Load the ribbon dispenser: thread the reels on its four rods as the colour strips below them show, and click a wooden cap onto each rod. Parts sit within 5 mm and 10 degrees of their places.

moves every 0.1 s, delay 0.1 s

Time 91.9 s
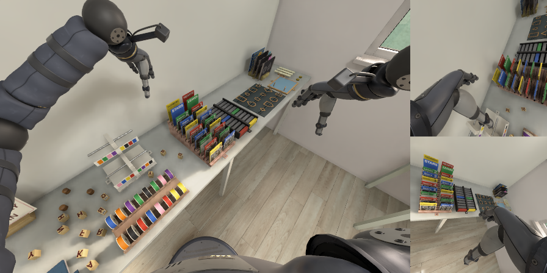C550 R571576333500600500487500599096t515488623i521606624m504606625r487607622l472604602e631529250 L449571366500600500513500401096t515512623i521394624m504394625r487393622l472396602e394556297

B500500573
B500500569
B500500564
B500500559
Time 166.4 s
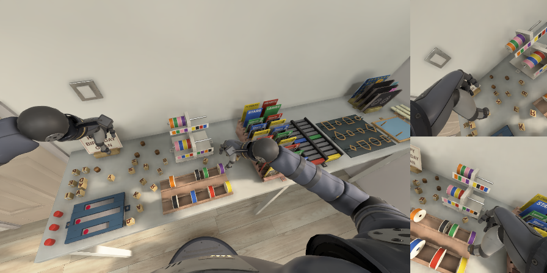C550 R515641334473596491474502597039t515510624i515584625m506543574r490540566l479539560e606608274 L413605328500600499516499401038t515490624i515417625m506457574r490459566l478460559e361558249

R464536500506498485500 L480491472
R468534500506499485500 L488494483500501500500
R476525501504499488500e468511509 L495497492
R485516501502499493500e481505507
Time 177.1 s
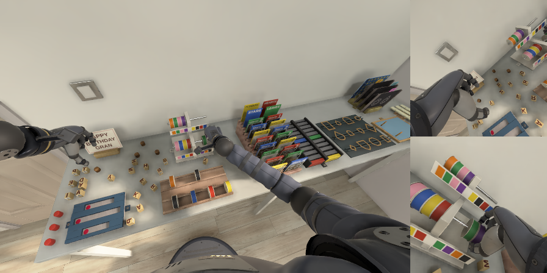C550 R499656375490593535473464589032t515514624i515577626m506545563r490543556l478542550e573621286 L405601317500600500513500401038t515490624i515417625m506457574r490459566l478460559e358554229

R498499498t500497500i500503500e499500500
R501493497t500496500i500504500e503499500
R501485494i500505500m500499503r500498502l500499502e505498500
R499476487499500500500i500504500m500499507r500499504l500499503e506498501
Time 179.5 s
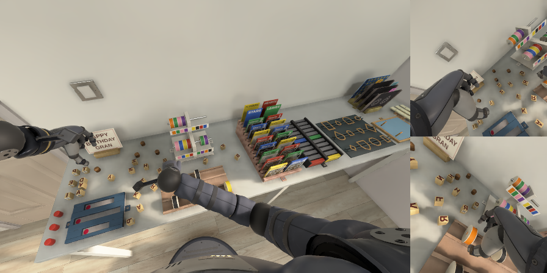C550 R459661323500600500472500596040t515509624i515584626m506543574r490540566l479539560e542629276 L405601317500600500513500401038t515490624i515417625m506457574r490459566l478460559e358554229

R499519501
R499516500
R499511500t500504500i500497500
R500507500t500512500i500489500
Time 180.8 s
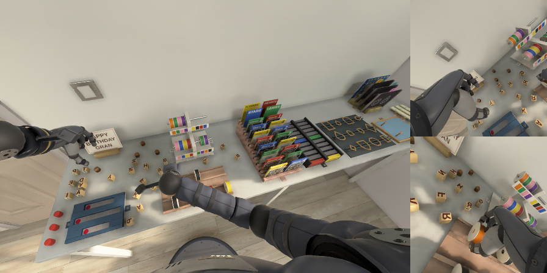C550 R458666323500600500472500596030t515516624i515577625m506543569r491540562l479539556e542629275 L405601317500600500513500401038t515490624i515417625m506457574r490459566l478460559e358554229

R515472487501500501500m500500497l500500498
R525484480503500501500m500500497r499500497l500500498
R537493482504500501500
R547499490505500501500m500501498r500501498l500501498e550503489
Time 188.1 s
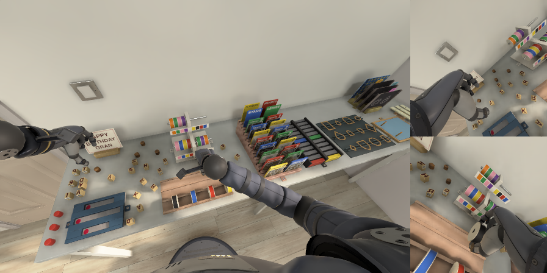C550 R494648332499600506471494596029t515516624i514577625m506543565r490541558l479540553e576624280 L405601317500600500513500401038t515490624i515417625m506457574r490459566l478460559e358554229

R526499541507501503500m500501498r499501498
R524501545507501502500
R522502545508500502500m500502499l500501499
R520504545508500502500e511490508
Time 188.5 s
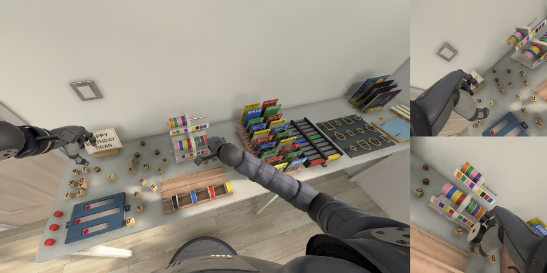C550 R505647350495598517472483594030t515516624i514577625m506544563r490542556l479540552e585619281 L405601317500600500513500401038t515490624i515417625m506457574r490459566l478460559e358554229

R517507545508500502500e505492509
R508512543509500503500e495498507
R500517538509500503500
R494516525507500502500
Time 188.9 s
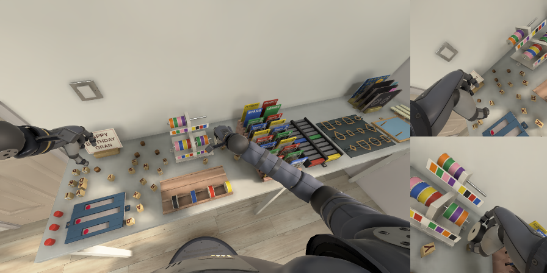C550 R512650370491595529473470592030t515516624i514577625m506545563r490542556l478541551e587616285 L405601317500600500513500401038t515490624i515417625m506457574r490459566l478460559e358554229

R491512512504500501500
R493506503
hold
hold
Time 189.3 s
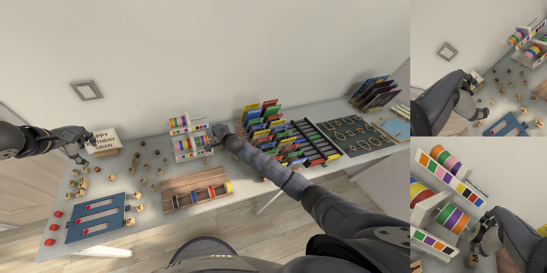C550 R509655378490593535473464589030t515516624i514577625m506545563r490542556l478541551e582618285 L405601317500600500513500401038t515490624i515417625m506457574r490459566l478460559e358554229

hold
R497501499
R494502497
R492502496
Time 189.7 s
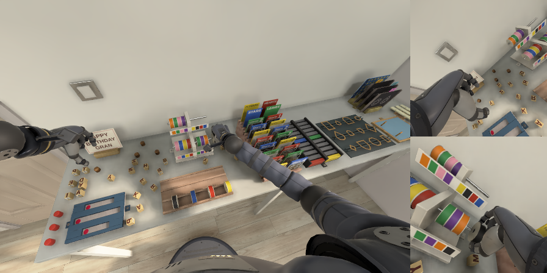C550 R509655378490593535474464589030t515516624i514577625m506545563r490542556l478541551e581619285 L405601317500600500513500401038t515490624i515417625m506457574r490459566l478460559e358554229

R491500497
R488500496
R484500495
R485500496
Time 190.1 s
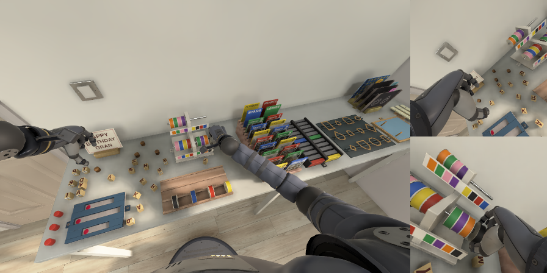C550 R504656376490593535474464589030t515516624i514577625m506545563r490542556l478541551e578620285 L405601317500600500513500401038t515490624i515417625m506457574r490459566l478460559e358554229

R488500497t500514498i502486498r500501500
R494500498t500505500i501495500
Rt500499500i500501500r500499500
Rt500498500i499502500r500499500
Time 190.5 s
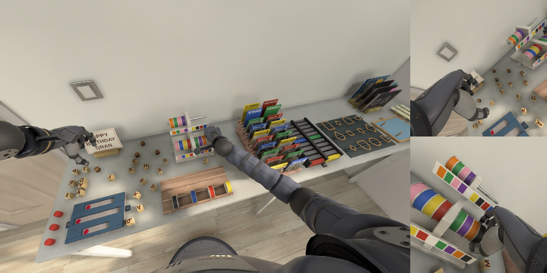C550 R500656375490593535473464589031t515516624i515578625m506545563r490543556l478541551e574621285 L405601317500600500513500401038t515490624i515417625m506457574r490459566l478460559e358554229

Rt500497500i499503500
Rt500496500i500504500
Rm500499505r500500503l500500503
Ri501502500m500498507r500499503l500499503
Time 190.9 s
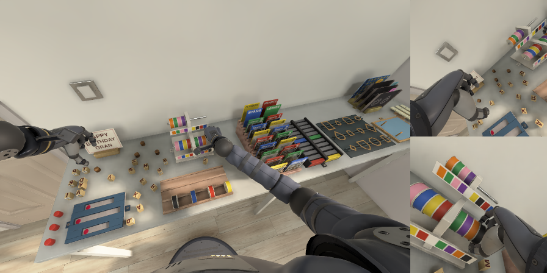C550 R499656375490593535474464589036t515513624i514581626m506545563r490542556l478541551e574621285 L405601317500600500513500401038t515490624i515417625m506457574r490459566l478460559e358554229

R500498499m500498507r500499507l501498506
R501493497m500499507
R502487494t500499500i500501500m500500505l500500503
R504480488t500499500r500500502l500500502
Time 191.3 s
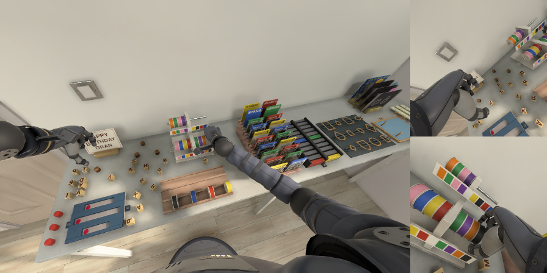C550 R500655374490593535474464589038t515510624i515583626m506543571r490540562l479539557e575621285 L405601317500600500513500401038t515490624i515417625m506457574r490459566l478460559e358554229

R507477481498500499500r500500502l500500502e515495498
R512487472495500499500r500500502e520496493
R516501464493500498500r500500502e522499486
R518509458492500498500e523500481
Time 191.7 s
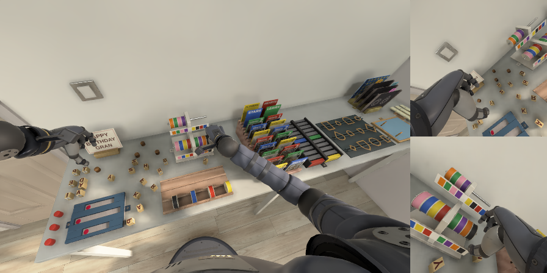C550 R503647366490594532473467590039t515510624i515584626m506543574r490540565l478539559e581620283 L405601317500600500513500401038t515490624i515417625m506457574r490459566l478460559e358554229

R518511456491500498500
R519512456491500497500
R519512456491500497500
R519512456491500497500
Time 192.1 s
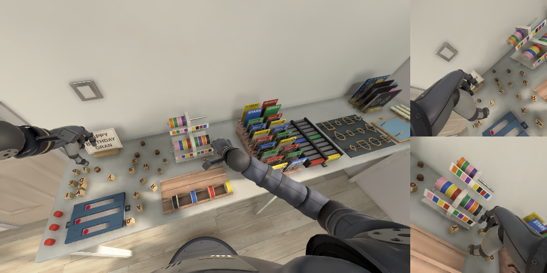C550 R511651346494598520472479594039t515510624i515584626m506543574r490540566l478539559e591620274 L405601317500600500513500401038t515490624i515417625m506457574r490459566l478460559e358554229

R519512457491500497500
R518511458491500497500e521491482
R516510462491500498500e519490485
R512508472493500498500e514493488
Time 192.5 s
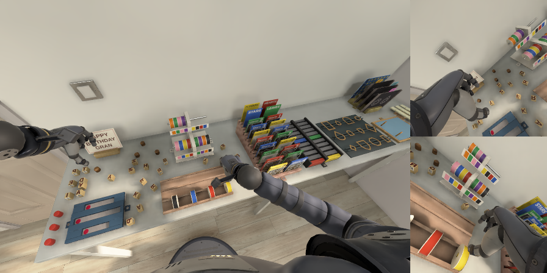C550 R521657324499600505472495596039t515510624i515584626m506543574r490540566l478539559e602616262 L405601317500600500513500401038t515490624i515417625m506457574r490459566l478460559e358554229

R508505483496500499500
R503502492
R501501498
hold
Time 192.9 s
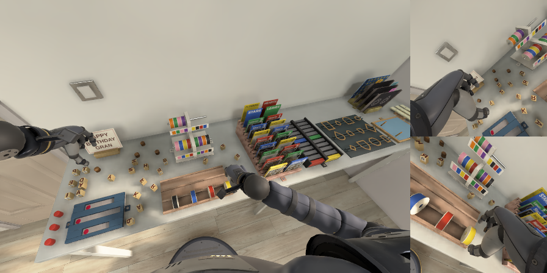C550 R524659317500600500472500596039t515510624i515584626m506543574r490540566l478539559e605615260 L405601317500600500513500401038t515490624i515417625m506457574r490459566l478460559e358554229

hold
R498504500
R497509499
R497515499
R498518499
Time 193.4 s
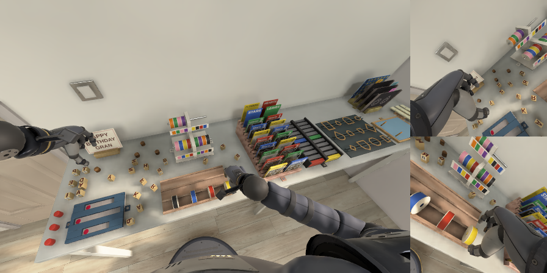C550 R523661317500600500472500596039t515510624i515584626m506543574r490540566l478539559e604616259 L405601317500600500513500401038t515490624i515417625m506457574r490459566l478460559e358554229

R499517499
R500512500t500504500i500496500
R500506500t500512500i500489500
R500503500t500502500i500496500
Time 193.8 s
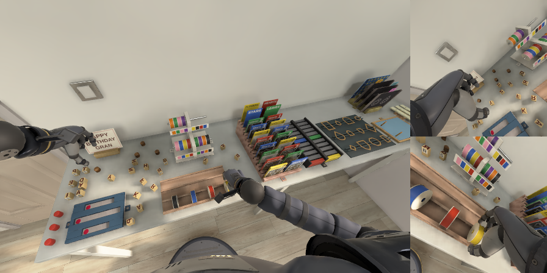C550 R523668317500600500472500596038t515510624i515583626m506543574r490540566l478539559e603617257 L405601317500600500513500401038t515490624i515417625m506457574r490459566l478460559e358554229

Rt501505500i501495500r500500499
Rt501511499i502490499m500500497r500500497l501500498
Rt501518497i502484497
R500499500m500500497r500500497l501501497
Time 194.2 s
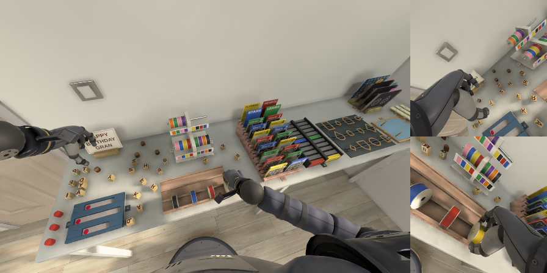C550 R523669317500600500472500596031t515515624i515578626m506543573r490540565l478539559e603617257 L405601317500600500513500401038t515490624i515417625m506457574r490459566l478460559e358554229

R500493500t501519497i501482497m500500497r500500497
R500484501m500500497l501500498
R501472502t501518497m500500497r500500497l500500498
R502464506m500500497l500500498
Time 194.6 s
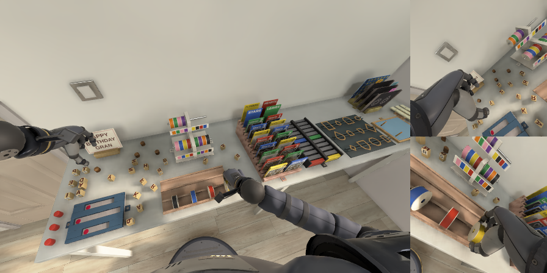C550 R522665317500600500472500596029t515516624i515578625m506544569r490540562l479540556e603617258 L405601317500600500513500401038t515490624i515417625m506457574r490459566l478460559e358554229

R504469518499500499500e502492522
R506478531m500500497r500501497l500501498e500492527
R505485542498500500500
R503489548498500500500
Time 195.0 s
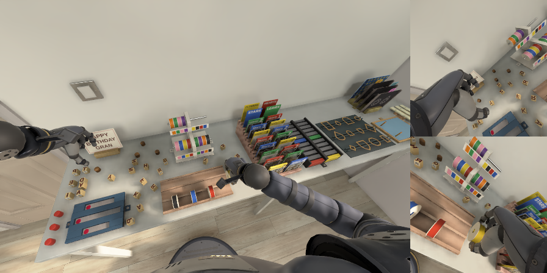C550 R524652325500600499472501596029t515516624i515578625m506544566r490540559l479540554e604614267 L405601317500600500513500401038t515490624i515417625m506457574r490459566l478460559e358554229

R499490550499500499500m500501498r500501498l500501498
R496490549499500499500
R493490549499500500500
R491490549499500500500m500501499r499502499
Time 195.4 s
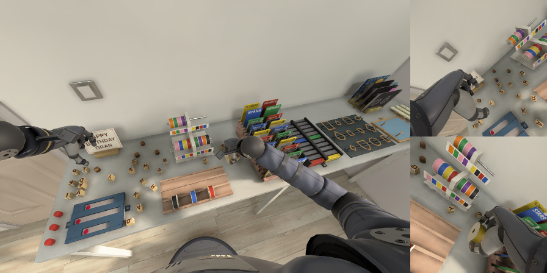C550 R524648346501600496472504596030t515516624i515578625m506544563r490542556l478542551e597613280 L405601317500600500513500401038t515490624i515417625m506457574r490459566l478460559e358554229

R489490549499500500500
R488490549499500500500
R486491548499500499500
R483490547499500499500
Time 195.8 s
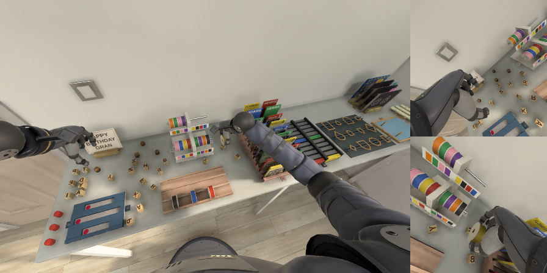C550 R519643368501600494472506596030t515516624i515578625m506545562r490543556l478542551e584610295 L405601317500600500513500401038t515490624i515417625m506457574r490459566l478460559e358554229

R481490546499500500500
R479490545499500500500
R477491541
R477492537500501499500
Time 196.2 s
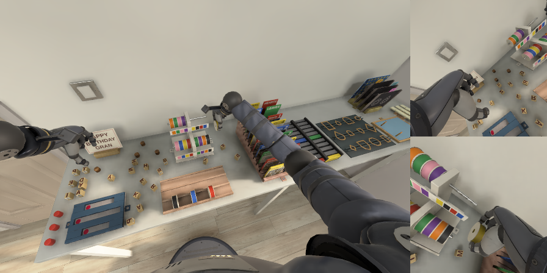C550 R511639389502600490471510595030t515516624i515578625m506545562r490543556l478542551e568602309 L405601317500600500513500401038t515490624i515417625m506457574r490459566l478460559e358554229

R482495527
R488497516
R495499507501500500500
hold
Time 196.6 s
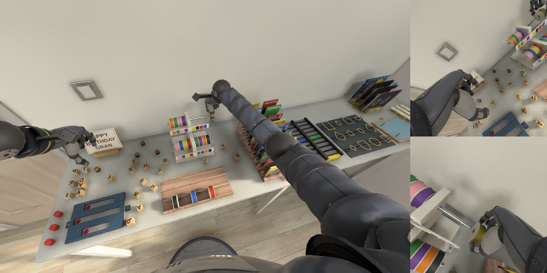C550 R502636401503599490472511595030t515516624i515578625m506545562r490543556l478542551e553592317 L405601317500600500513500401038t515490624i515417625m506457574r490459566l478460559e359554229

hold
hold
R497500498
R494501496
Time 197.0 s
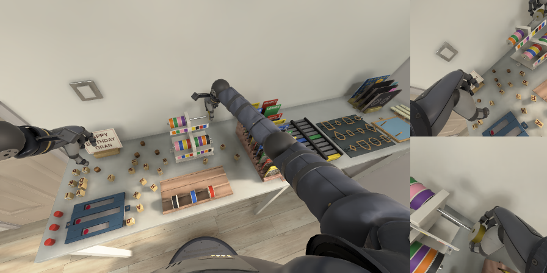C550 R502636401503599490472510595030t515516624i515578625m506545562r490543556l478542551e553592317 L405601317500600500513500401038t515490624i515417625m506457574r490459566l478460559e358554229

R491501496
R489500496
R484499495
R481500494t500514498i501486498
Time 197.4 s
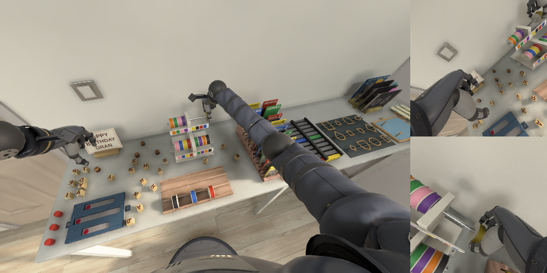C550 R499637400503599490472510595030t515516624i515578625m506545562r490543556l478542551e551593316 L405601317500600500513500401038t515490624i515417625m506457574r490459566l478460559e358554229

R482500495t500505500i500495500e491496502
R486500496t500499500i500501500
R493499498t500498500i500502500
Rt500497500i500503500
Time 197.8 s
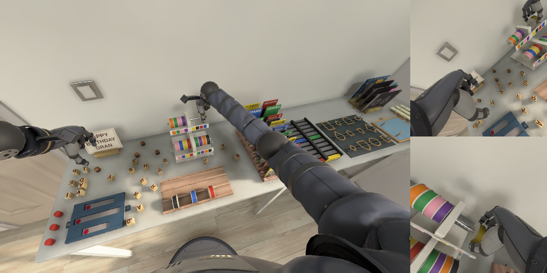C550 R491637398503599490472510595032t515515625i514579626m506545562r490543556l478542551e547592317 L405602317500600500513500401038t515490624i515417625m506457574r490459566l478460559e358554229

R500493501t500496500i500504500
R500484501t500496500m500499503r500498502l500499502
R499474497t500496500i500503500m500498507r500499504l500499503
R499470491m500498508r500498507l501498506
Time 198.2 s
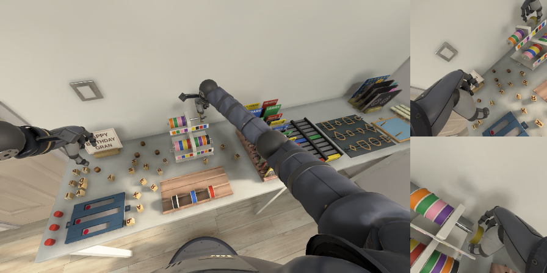C550 R490633398503599490472510595038t515511625i514583626m506545563r490543556l478542551e547591317 L405602317500600500513500401038t515490624i515417625m506457574r490459566l478460559e358554229

R498476477t500499500m500499507l501499504
R496487462501500500500i501500500m500500505r500499503l500500503
R493498452r500500502l500500502
R492506449501500500500m500500502r500500502
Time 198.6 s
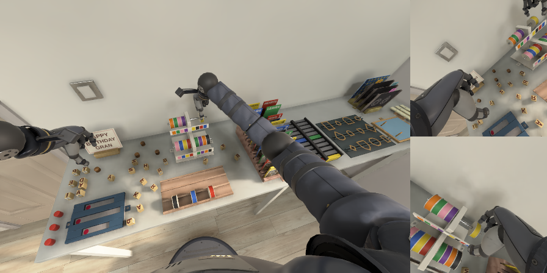C550 R489623388503600492472509596039t515509625i514584626m506543572r490541562l478540556e552594316 L405602317500600500513500401038t515490624i515417625m506457574r490459566l478460559e358554229

R490512449
R488515449500500501500r500500502l501500501
R487518451501500501500e507522482
R487520452e504520483
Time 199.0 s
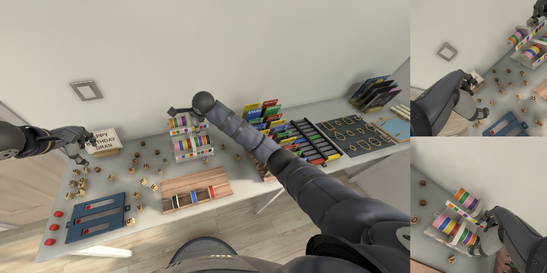C550 R484628363501600494472506596039t515509625i515584626m506543574r490541565l478540558e558607306 L405602317500600500513500401038t515490624i515417625m506457574r490459566l478460559e358554229

R487521453501500500500r500499501l500499501e501520481
R486522453e498520480
R486523454501500500500e497519479
R486523454e496518478
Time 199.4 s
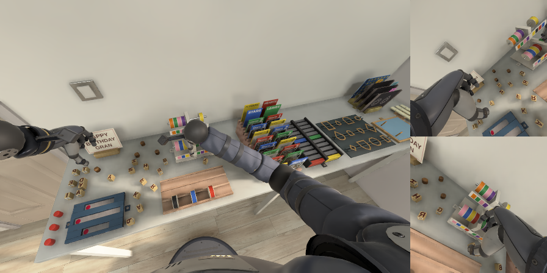C550 R478638342501600496472504596039t515509625i515584626m506543574r490540566l478539559e558616297 L405601317500600500513500401038t515490624i515417625m506457574r490459566l478460559e358554229

R487523455501500500500e496517478
R487523455e495516478
R486523454501500501500e494516477
R486523455e493515477
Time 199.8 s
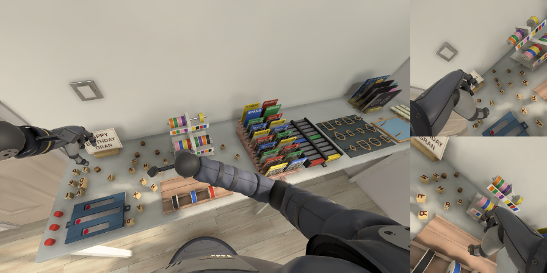C550 R473647325501600498472503596039t515509625i515584626m506543574r490540566l478539559e556622290 L405601317500600500513500401038t515490624i515417625m506457574r490459566l478460559e358554229

R487523457501500500500e492513477
R488520460501500500500e492511478
R491515470e494508484
R494509482
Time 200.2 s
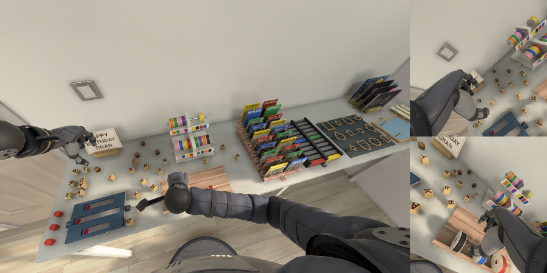C550 R467657305500600500473500596039t515509625i515584626m506543574r490540566l478539559e553628279 L405601317500600500513500401038t515490624i515417625m506457574r490459566l478460559e358554229

R498505492
R500502498
hold
hold
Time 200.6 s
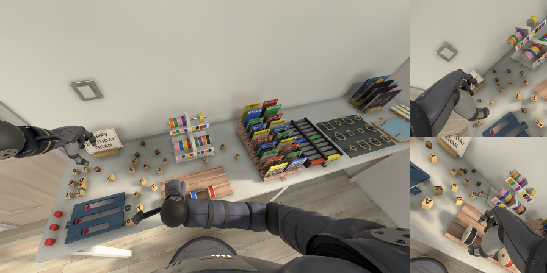C550 R466659300500600499473501596039t515509625i515584626m506543574r490540566l478539559e552629277 L405601317500600500513500401038t515490624i515417625m506457574r490459566l478460559e358554229

R500504500
R499509500501499500500
R498516500
R498519500
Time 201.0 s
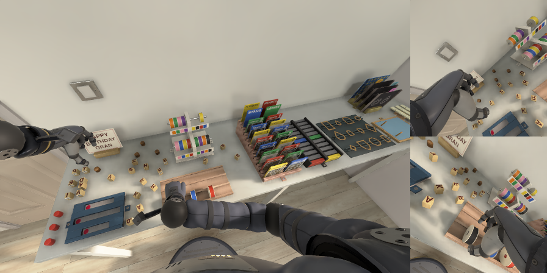C550 R465662301500600500472500596039t515509625i515584626m506543574r490540566l478539559e552629276 L405601317500600500513500401038t515490624i515417625m506457574r490459566l478460559e358554229

R500517500
R500512500t500503500i500497500
R500506500t500511500i500489500
R500502500t500511500i500489500
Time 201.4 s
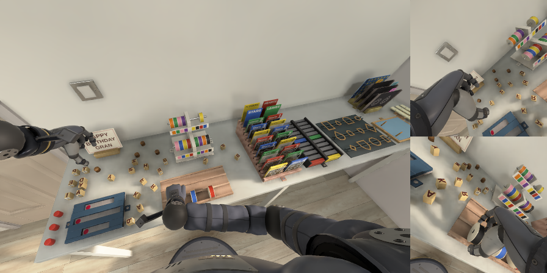C550 R465669300500600500472500596037t515510625i515583626m506543574r490540566l478539559e553630274 L405601317500600500513500401038t515490624i515417625m506457574r490459566l478460559e358554229

Rt500501500i500499500
Rt501506499i501494499m500500499r500500499l501500499
Rt501513498i501487498m500500497r500500497l501500497
R500499501t501517497i501484497
R500492500t501519497i502482497m500500497r500500497
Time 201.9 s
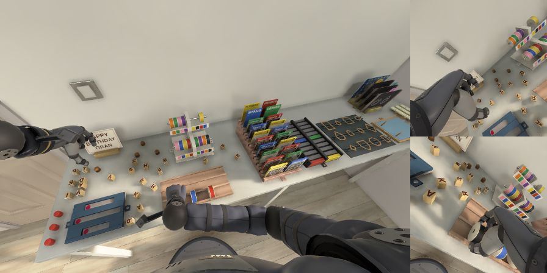C550 R465669301500600500472500596030t515515624i515577625m506543571r490540564l479539557e553630274 L405601317500600500513500401038t515490624i515417625m506457574r490459566l478460559e358554229

R501483501i502482497m500500497r500500497l501501497e499497506
R503471503m500500497e499495510
R508463508499500500500m500500497r500500497e501495513
R519468519m500500497r500501497l500500498e511493515
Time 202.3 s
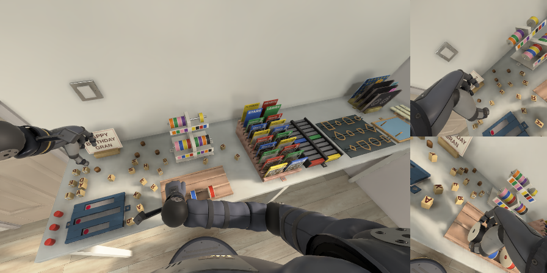C550 R466659302500600500472500596029t515516624i515577626m506543568r490540561l479540555e553629277 L405601317500600500513500401038t515490624i515417625m506457574r490459566l478460559e358554229

R529479530e524491516
R535487536499500500500m500500497r500501497l500500498e531489515
R538491538498500500500e534488514
R538492539e534486512
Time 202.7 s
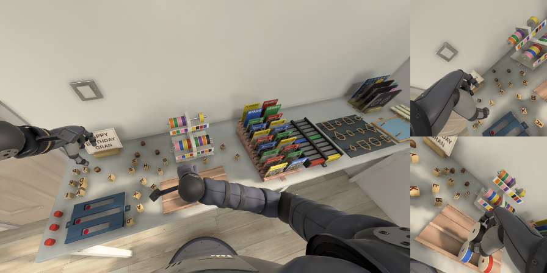C550 R479650315500600498472501596029t515516624i515577626m506543565r490541558l479540552e562625283 L405601317500600500513500401038t515490624i515417625m506457574r490459566l478460559e358554229

R537492539499500499500m500501499r500501499l500501499e533485511
R537492538e531483510
R537493538499500499500
R537492539m500501499r499501499l500501499
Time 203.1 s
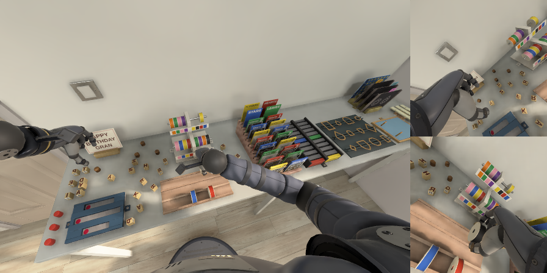C550 R496647332501600497472503596030t515516624i515577626m506544564r490542557l478541551e577618288 L405601317500600500513500401038t515490624i515417625m506457574r490459566l478460559e358554229

R537492540499500500500
R534492542
R529492544499501500500
R522491548499501499500
